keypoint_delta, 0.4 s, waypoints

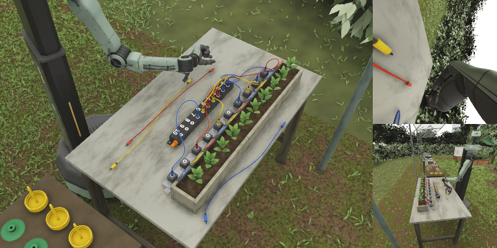R 133 1372 1569, 81 49 32, -35 -3 93, 8, tips 19 37 148, 21 75 150, 8 52 90, -13 49 79. Base. Camera 2270, 0 77 63, 100 0 0

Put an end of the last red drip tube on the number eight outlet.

R511555488490499533476499536t500500500i500500499m500500500r500500500 B500500500
